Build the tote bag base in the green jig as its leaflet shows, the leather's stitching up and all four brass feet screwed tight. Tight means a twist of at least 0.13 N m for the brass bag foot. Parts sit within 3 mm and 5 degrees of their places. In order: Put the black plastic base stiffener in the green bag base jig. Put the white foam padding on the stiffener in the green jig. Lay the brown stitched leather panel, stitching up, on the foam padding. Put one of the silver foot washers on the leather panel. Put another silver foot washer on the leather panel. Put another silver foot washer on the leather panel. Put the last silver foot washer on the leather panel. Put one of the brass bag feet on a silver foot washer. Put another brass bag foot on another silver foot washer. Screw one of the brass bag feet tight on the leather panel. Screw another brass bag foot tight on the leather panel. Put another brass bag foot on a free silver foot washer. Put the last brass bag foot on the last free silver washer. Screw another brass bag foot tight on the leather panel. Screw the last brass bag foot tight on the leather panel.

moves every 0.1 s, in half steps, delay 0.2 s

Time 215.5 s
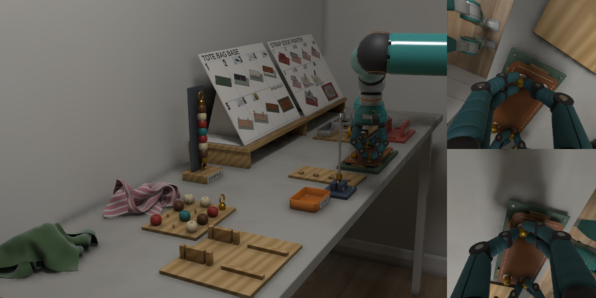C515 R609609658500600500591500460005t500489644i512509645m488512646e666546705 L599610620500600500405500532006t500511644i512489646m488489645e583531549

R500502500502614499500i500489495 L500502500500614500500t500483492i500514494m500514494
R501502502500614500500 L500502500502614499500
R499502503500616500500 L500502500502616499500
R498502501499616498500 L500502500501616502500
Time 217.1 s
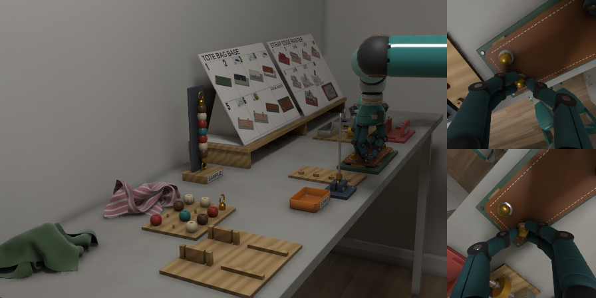C515 R610610658500600500408500462014t500484644i512514646m488517646e667552704 L600610620500600500589500546014t500516644i512485645m488485645e583533549

R498498501500440500500 L500498500500438500500t500502501m500498501
R498500501501402502500 L500500500498402501500t500502501i500498501m500498501
R498500501501388502500i500501500e497484502 L498500501498388501500t500502500m500498500
R500500500500386500500 L498500501500386500500t500502500
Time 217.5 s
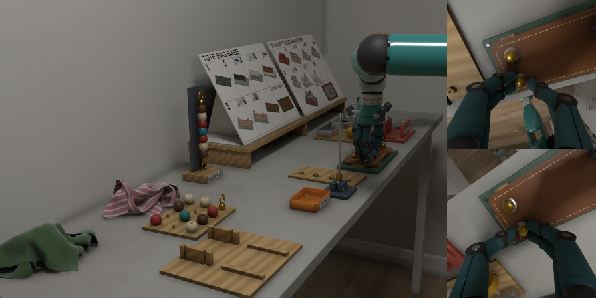C515 R609609658500600500430500428017t500483644i512516646m488518646e667551704 L600609620500600500563500577019t500518645i512483646m488483646e583532549

R498500501500386500500 L500500500500386500500i500499500m500499500
R498500501500386500500t500499500i500501500 L500500500500386500500e501494502
R500500500498386501500t500498501i500502501 L500500500499386498500
R499500498498386501500t500503501i500497501m500495500 L498500501499386498500t500496500i500505500m500505500
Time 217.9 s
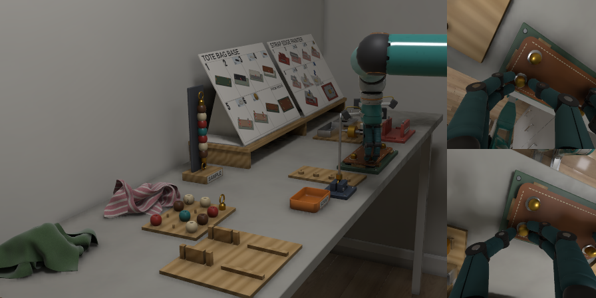C515 R609609658500600501508501400018t500483644i512517646m488518646e666549705 L600609620500600500483500599022t500520645i512481647m488481646e583531549

R499502498500386500500t500503501 L499500498498386501500
R499500498500386500500t500504500i500495500 L499500498498384501500t500496500i500505500m500505500
R499500498498386501500t500501500i500499500m500499500e498486501 L499500498500386500500t500496500i500505500m500505500
R500500500499386503500t500508497i500494498m500494498 L500502500500386500500t500496500i500503500m500503500
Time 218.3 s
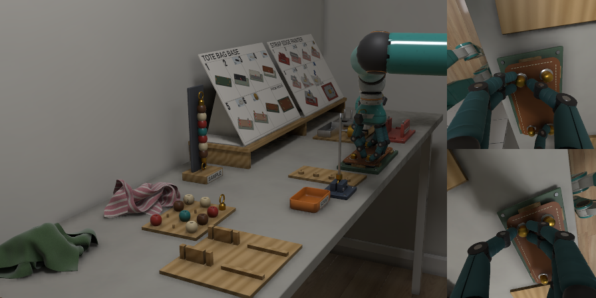C515 R609609658501600500580500440012t500485646i512514647m488515647e665547705 L600609620500600500415500552013t500516645i512486647m488486647e583531549

R500502500501386502500t500516492i500488495m500488495 L500502500500386500500t500496498i500504498m500503498e501492502
R500504500500422500500t500521489i500484493m500484493 L500504500500422500500t500488494i500510495m500510495
R500502500500506500500t500519490i500488494 L500502500500508500500t500483491i500514493m500514493
R503502501500582500500t500519491i500489495m500484493 L500500500500582500500t500488494i500510496m500510496
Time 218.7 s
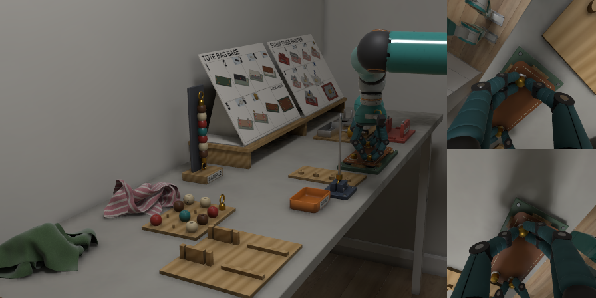C515 R608609658500600500599500511006t500488644i512509645m488513646e665545705 L599610620500600500402500480008t500513644i512489646m488488646e583530549

R503502501499610498500m500483493 L500500500500610500500t500487494i500511495m500510496
R501502502499614498500 L500500500500614500500t500484492i500513494m500512495
R500502500502616499500 L500500500500614500500t500481491i500516493m500515494
R500502500502614499500 L501500502500614500500t500479489i500517492m500517492
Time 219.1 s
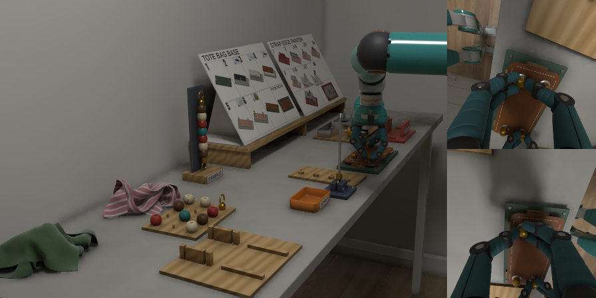C515 R609609658500600500583500444005t500489644i512509645m488513646e666547705 L599610620500600500413500549006t500512644i512489646m488489645e583531549

R500504500500614500500e503504501 L501500502500614500500m500516493
R500504500500616500500t500516492 L501500502500614500500
R500502500500616500500 L500500500502614499500t500481490i500516493m500515493
R498502501500614500500 L500502500502614499500e500498500
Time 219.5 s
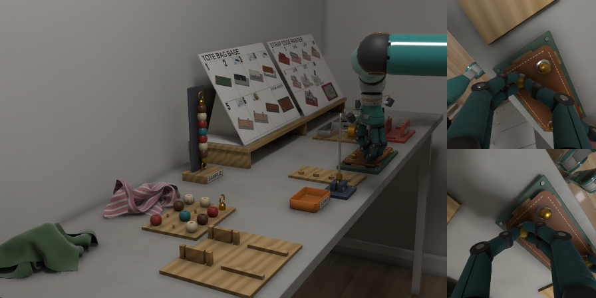C515 R609609658500600501512501401005t500489644i512510645m488513646e666548705 L600610620500600500479500598005t500512644i512489646m488490645e583532549

R498504501500616500500i500490496m500484493 L500502500500616500500
R498504501500616500500 L500500500500614500500
R497504502500614500500 L500500500500614500500
R497502502500596500500t500510496i500494498m500490496 L498500501502596499500t500483491i500514493m500513494
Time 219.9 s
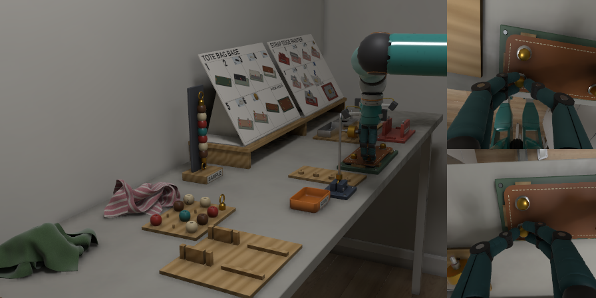C515 R610609658500600500433500426005t500489644i512510645m488513646e667551704 L600610620500600500560500580005t500512644i512489646m488490645e584532549

R497500502500554500500t500502500i500499500m500498500 L498498501500554500500t500491496i500507497m500506497
R495500503500518500500t500499500i500501500m500501500 L498498501500516500500t500502500i500497500m500496500
Rt500498499i500503500m500502500 Lt500508502i500492501m500492501
Rt500497499i500504500m500503500 Lt500508502i500492501m500492501
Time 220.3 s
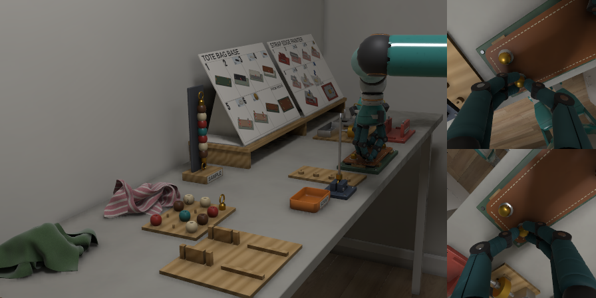C515 R610609657500600500407500462008t500487645i512510645m488514647e667553704 L600610620500600500589500545008t500513644i512488646m488488645e583532549

Ri500503500m500504500 Lt500507501m500494501
Ri500502500m500502500 L500500500t500502500m500498500
Rt500499500 Li500499500
R500500500500496500500i500501499 L500500500500498500500
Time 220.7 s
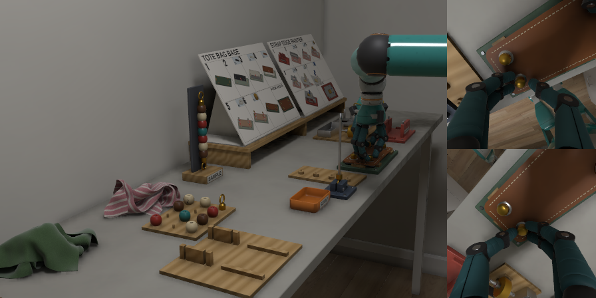C515 R609609658500600500407500463015t500484644i512515646m488517646e667553704 L600610620500600500589500546023t500521645i512481647m488481646e583532549

R500500500501460502500 L500500500500462500500
R500500500501416502500e497484502 L499500498500416500500
R500500500500392500500i500499500 L499500498500392500500
R500500500500388500500 L500500500498386501500e501492502
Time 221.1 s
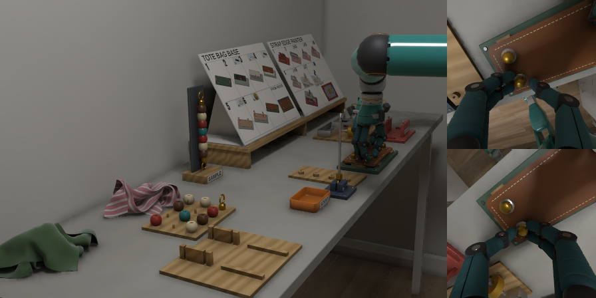C515 R609609658500600501423500436016t500484644i512516645m488517646e667551704 L600609620500600500571500570023t500521645i512481647m488481646e583532549

R500498500500386500500 L498500501498386501500
R500500500500384500500i500500501 L498500501500386500500
R497502499498384501500t500498501i500502501m500501500 L500502500500386500500
R497500499498386501500t500499501i500501501m500498500 L500500500500386500500t500498500i500503500m500501500
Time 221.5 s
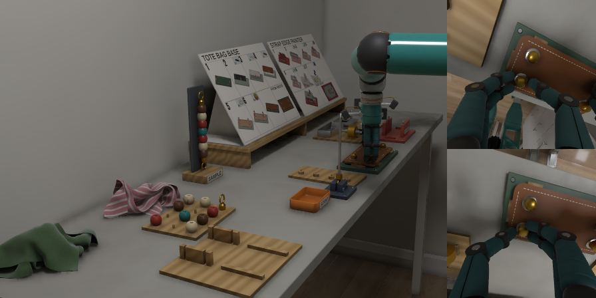C515 R609609658500600501497501400015t500484644i512515645m488517646e666549705 L600609620500600500495500600023t500521645i512481647m488481646e583531549

R500500500501386502500t500502501i500497501m500495500 L500500500500386500500t500496500i500505500m500504500
R500500500501386502500t500503501 L499500498500384500500t500496500i500505500e501492502
R499500498500386500500t500504500i500496500m500495500 L499500498499384498500t500496501i500505500m500504501
R499500498500384500500t500502499i500498499m500498499 L497498499499386498500t500496501i500505500m500504501
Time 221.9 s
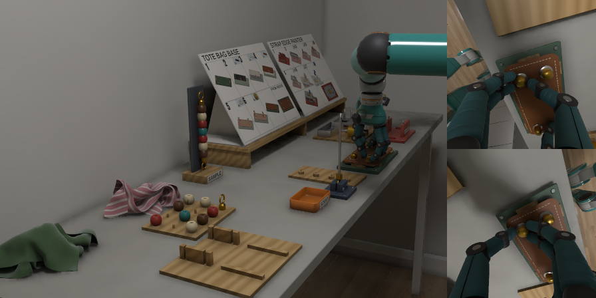C515 R609609658500600501573501432013t500484645i512514647m488514647e666547705 L600610620500600500421500561016t500517645i512484647m488484646e583531549

R500502500500386500500t500512494i500492496m500491496 L499502498498386501500t500496500m500504500
R500502500500392500500t500520489i500485493m500485493e498488501 L499504498498392501500t500495497i500504498m500503498
R500502500500462500500t500521489i500484493m500484493 L500502500500462500500t500490495i500508496m500508496
R500500500500552500500t500522488i500485493m500483492 L500502500500552500500t500488494i500508496m500509496
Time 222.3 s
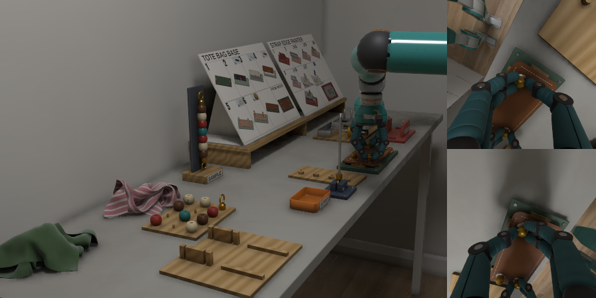C515 R609610657500600501600500509006t500487644i512510645m488511646e665546704 L599610620500600500402500482009t500514646i512489647m488486647e583530549

R501500502500602500500t500521489i500487494 L501500502500602500500t500487494i500509496m500511496
R501500502500612500500t500515493i500490496m500487495 L501500502500614500500t500483492i500512495m500513495
R500500500500614500500t500518491i500489495m500485493 L501500502502614499500t500482491i500513494m500514494
R500500500500614500500t500520490i500487494m500483492 L501500502502614499500i500513495
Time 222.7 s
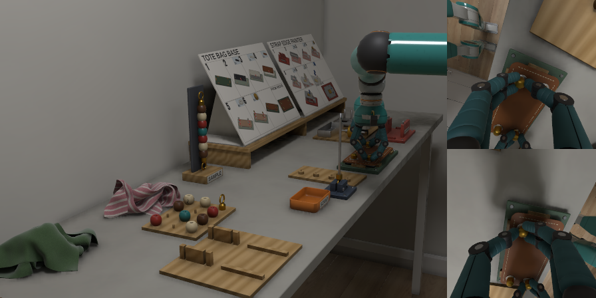C515 R609610658500600500589500454005t500488644i512509645m488511646e666547705 L599610620500600500408500539006t500512644i512490645m488488646e583531549

R501500502500614500500t500521489i500486493e501504502 L501500502500614500500t500483492e502496503
R501500502500616500500i500485493m500482491 L501500502500616500500i500512495
R501500502499616498500 L501500502500616500500
R500500500499614498500 L502500499501614502500
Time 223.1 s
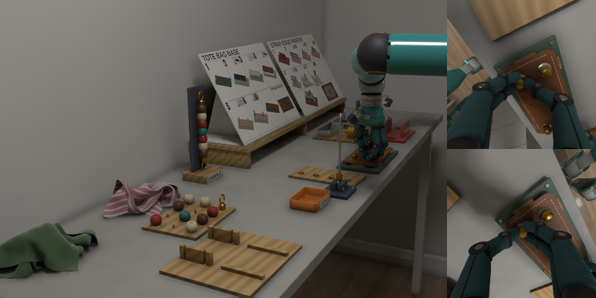C515 R609610658500600500523501403005t500488643i512510645m488511646e666549705 L600610620500600500469500595006t500512644i512491645m488488646e583531549

R500500500502614499500 L502500499503614501500
R500500500502616499500 L502500499502616499500t500484493i500511496m500513495
R500500500500616500500e502506499 L500500500500616500500
R498500501500612500500t500517492i500487495m500485494 L500500500500612500500t500487494i500509496m500511496
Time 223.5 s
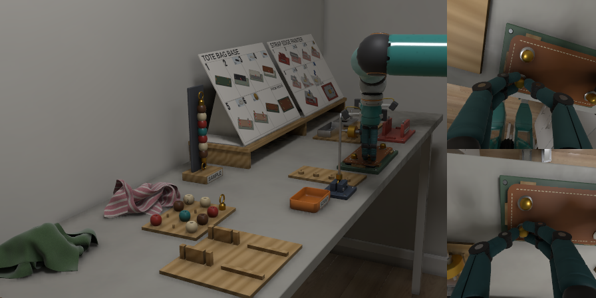C515 R610610658500600500442501419005t500488643i512510645m488511645e667551704 L600610620500600500551500586006t500512645i512491646m488488646e583532549

R498500501500576500500t500508497i500495498m500493498 L499500498500576500500t500494497i500504498m500504498
R498498501500532500500t500499500i500501500m500501500 L501498497500530500500t500501500i500499500m500499500
Rt500499500i500502500m500502500 Lt500501500i500498500m500498500
Rt500498500i500503500m500503500 Lt500502500i500497500m500497500
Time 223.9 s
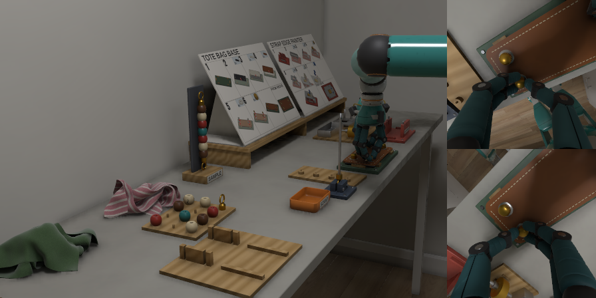C515 R610610657500600500408500462007t500487644i512511645m488512646e667552704 L600610620500600500589500546008t500514645i512490646m488487646e583533549

Rt500498500m500503500 L500500500500500500500t500503500i500496500m500496500
Rt500498499i500501499
R501500502500498500500i500501499 L500500500500498500500i500497500m500498500
R500500500500466500500t500500499 L500500500500468500500t500502500i500496500m500499500
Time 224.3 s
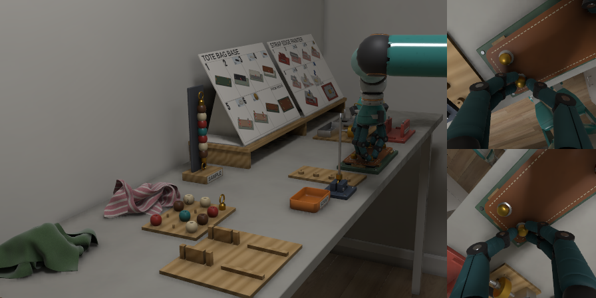C515 R609610658500600500407500462013t500484644i512514645m488515646e667552704 L600610620500600500589500545016t500517645i512486646m488483646e583532549

R500500500500424500500t500501500 L498500501500424500500m500499500e501492502
R498500501500398500500 L498500501500398500500t500502500
R498500501501392502500i500499500 L498498501500392500500i500498500m500499500
R500500500501390502500 L498500501499390498500
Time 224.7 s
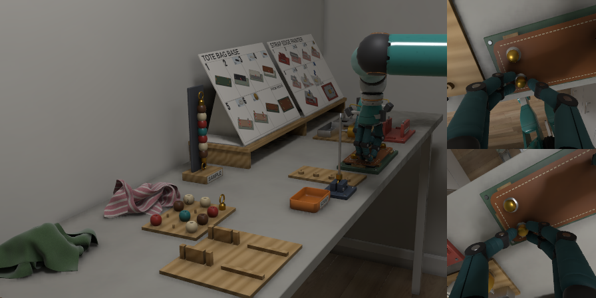C515 R609609658500600500435500424014t500484644i512515645m488516646e667551704 L600610620500600500559500581020t500519645i512482646m488482646e583531549

R498498501500390500500 L498500501499390498500
R498500501500390500500 L500500500500390500500
R498500501500390500500t500498502i500502502m500500501 L500500500498392501500t500499500i500501500
R500500500500392500500t500501502i500499502m500497501e497486502 L499500498498392501500t500495500i500504500m500504500e501492502
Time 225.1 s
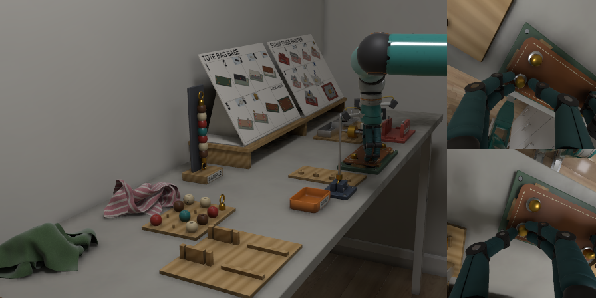C515 R609609658500600501511501401013t500485644i512514645m488516646e666549704 L600610620500600500481500598022t500520645i512481646m488482646e583532549

R499500498498390501500i500498501m500496500 L499500498500390500500
R499500498498390501500t500504500i500495500m500495500 L499500498500392500500t500495500i500504500
R500500500500392500500t500504499i500497499m500497499 L499500498497392499500t500496500i500504500m500504500
R500502500501392502500t500512494i500492496m500492496 L500500500497390499500i500504500
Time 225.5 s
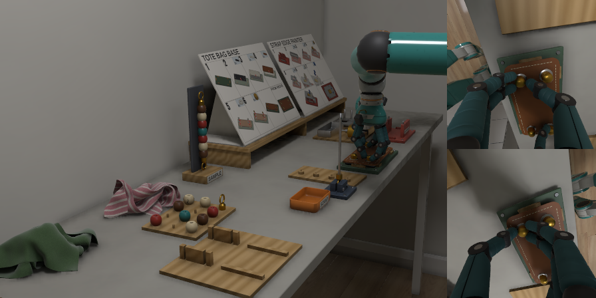C515 R609609658500600500580500440011t500485646i512513647m488513647e666547705 L600610620500600500416500554013t500515645i512485646m488485646e583531549

R499502498501394502500t500518491i500487494m500486494 L500502500500392500500t500494498i500503499m500504499
R500502500500454500500t500516492i500490495m500487494 L499504498500456500500t500484492i500510495m500511495
R500502500499542498500 L500502500500544500500t500478488i500515493m500516493
R501502502500596500500t500511495i500494498m500490496e500502500 L501500502500594500500t500484491i500511495m500513494e501496502
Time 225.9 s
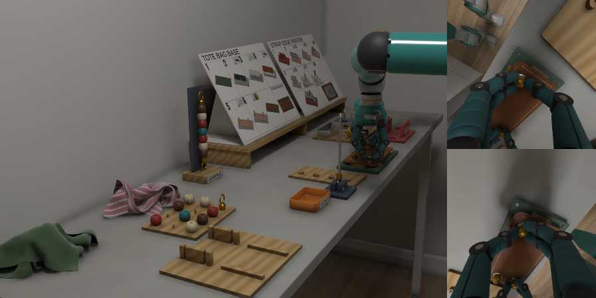C515 R609610657500600501600500499006t500488644i512510645m488512646e665546705 L599610620500600500400500493008t500512645i512488645m488487646e583531549

R501500502500608500500t500512494 L501500502500608500500t500488494i500508497m500510496
R500500500500610500500t500514493i500493497m500488495 L500500500500610500500t500486493i500510496m500512495
R500502500500610500500t500516492i500490496m500486494 L500500500502610499500t500482491i500513495m500515494
R500502500502608499500i500489495m500485493 L500500500502610499500t500480489i500514493m500516492
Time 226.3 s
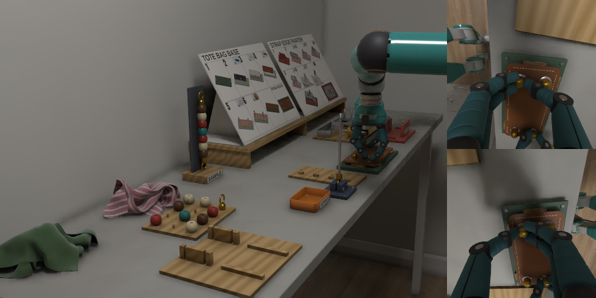C515 R609610658500600500572500431006t500488644i512511645m488513646e666547705 L599610620500600500423500564006t500511644i512489645m488487646e583531549

R501500502502608499500i500490496m500485494 L500500500501608502500i500514494
R500502500500610500500t500518491i500488495m500484493 L500502500501608502500
R500502500500610500500t500519490m500483492e503504501 L499500498500610500500t500480489m500516493
R500502500500608500500 L499500498500610500500t500479489
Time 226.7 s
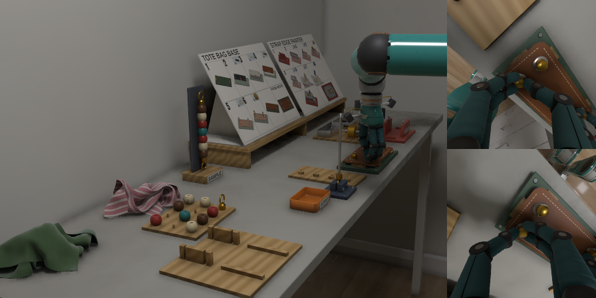C515 R609610658500600500499500400006t500488644i512510645m488512646e666550704 L600610621500600500494500600005t500511644i512489645m488488645e583532549

R498502501502610499500m500484493 L499502498500610500500e500496500
R500500500501610497500 L499502498500608500500
R498500501500608500500t500517491m500485494 L498500497500608500500t500481491i500512495m500515494
R498500501500578500500t500508497i500495498m500493498 L498500497500578500500t500491497i500506498m500507498
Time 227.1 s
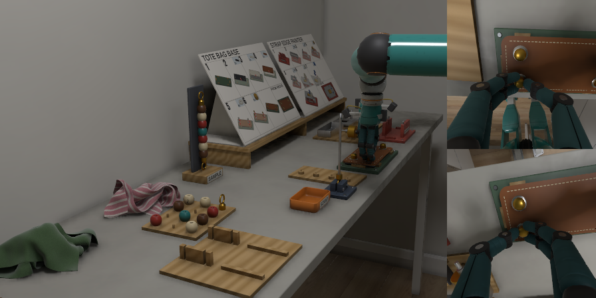C515 R610610658500600500426501432005t500488644i512510645m488512645e667551704 L600610620500600500568500573005t500511644i512489645m488488645e583532550

R498498501500534500500t500499500i500501500m500501500 L496498498500532500500t500501500i500499500m500499500
Rt500498500i500502500m500502500 L497498499500506500500t500501500i500498500m500498500
Rt500498500i500503500m500503500 L497500499t500502499i500497500m500497500
Rt500498500i500503500m500503500 Lt500502499i500497500m500497500
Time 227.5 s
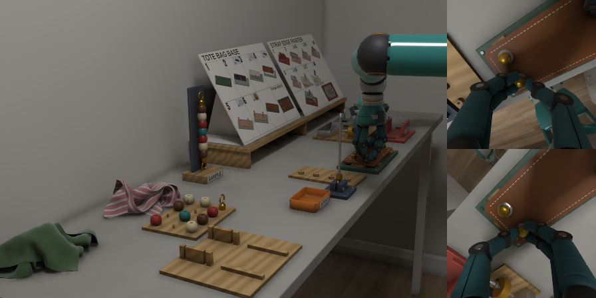C515 R610610657500600500408500462010t500486644i512512645m488513646e667553704 L600610620500600500589500545010t500514645i512488645m488487646e583532549

Lt500501499
Rm500501500
R500498500500474500500t500499500i500501500 L500498500500474500500
R500496500500430500500i500501499 L500498500500430500500
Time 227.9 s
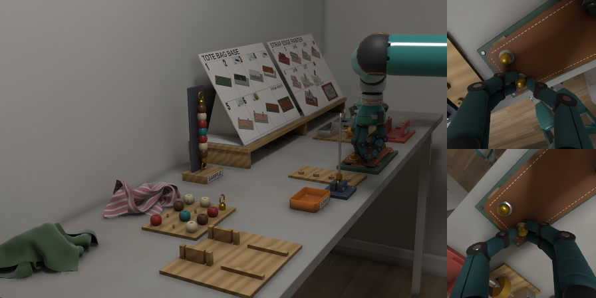C515 R609610658500600500408500462014t500484645i512515646m488516646e667553704 L600610620500600500589500545015t500516644i512485645m488484646e583532549

R500496500500398500500 L498498501500398500500
R498500501500388500500t500498500i500502500m500501500 L498500501500386500500e501494502
R498502501500386500500t500497500i500503501m500502500 L498500501500386500500
R497500499498386501500t500497501m500503501 L500498500500386500500t500501500i500499500
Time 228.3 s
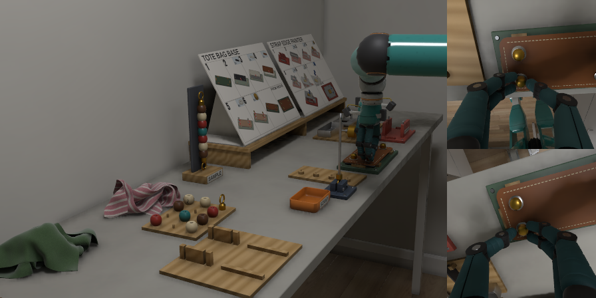C515 R609609658500600500451501413016t500483645i512516645m488516646e667551704 L600610620500600500542500591015t500516644i512485645m488484646e583532549

R497500499498386501500i500502501 L500500500499386498500t500502501i500498501m500499500
R500500500501386502500e498484501 L500500500499386498500t500503501i500497501m500498500
R500500500501386502500 L500500500498386501500i500497501m500498501
R499498498500386500500 L499500498498386501500t500502501
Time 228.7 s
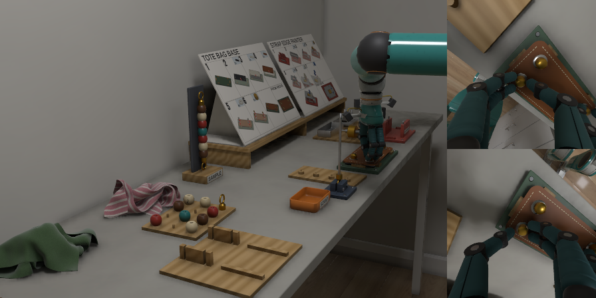C515 R609609658500600500533500406021t500480645i512519646m488519647e666548705 L600609620501600500459500591017t500518645i512484646m488483646e583531549

R500502500500386500500 L499500498500386500500
R499500498498386501500 L499500498500386500500e500492500
R499500498498384501500 L500500500499384498500t500495500i500504500m500505500
R500502500500386500500 L500502500497386499500
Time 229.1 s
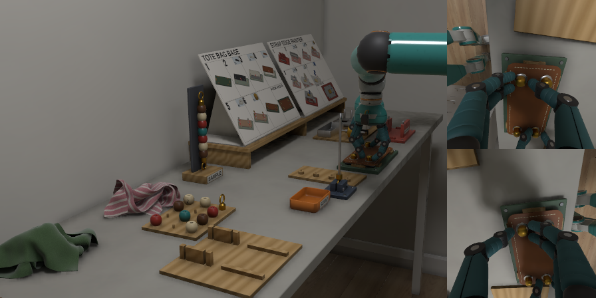C515 R609609657500600500593500463022t500480645i512519646m488519647e666547705 L599609620500600500404500529021t500520646i512482646m488481647e583530549

R500502500501412506500t500497500i500503500m500503500 L499504498499412498500t500495500i500504500m500506500
R502500499497456514500 L499504498502456492500t500495500i500504500m500506500
R503504501494488518500t500498500m500502500 L500504500504488491500t500501500i500504500m500505500
R501510502496500517500 L500502500t500499499i500501500m500501499
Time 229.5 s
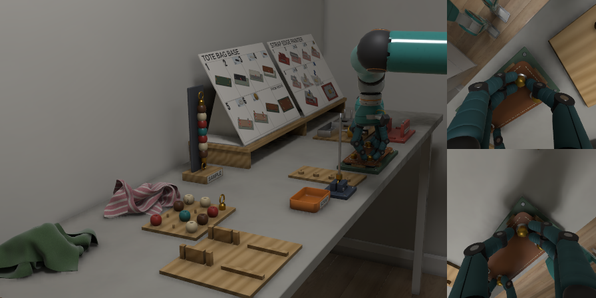C515 R609609657496600499597504524026t500478646i512521646m488521647e668546706 L599610620503600501405503469011t500514646i512486646m488487647e583531548

R502510499497500511500 L500502500500514500500t500488495i500507497m500508496
Ri500500501 L499502498500540500500t500477489i500514494m500515493
L499502498499558498500t500471484i500519490m500520490
Ri500501501m500501501 L501502497500564500500t500473485i500520491
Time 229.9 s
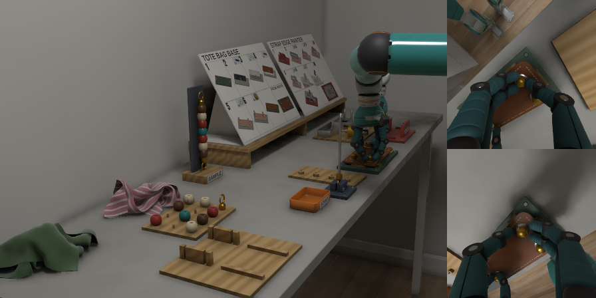C515 R609610657488599497596513525026t500477646i512521646m488521646e672546707 L599610620505600501402505481007t500513645i512488646m488490646e583532548

L500502496500564500500i500520490
L499502494500564500500
L496502493500564500500
Ri500501502m500502501 L496502493498564501500
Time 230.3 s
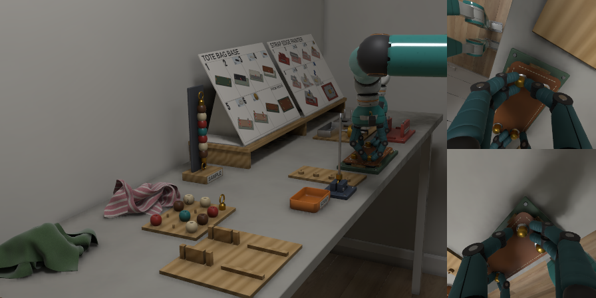C515 R609610657488599497596513525026t500477646i512521646m488521646e672546707 L599610620505600499404505527005t500512645i512489645m488491645e583533548

L493502493498562501500
Ri500502502 L493502493498556501500i500517492m500518492
L491502494498552501500
L491502494499552503500e500492504
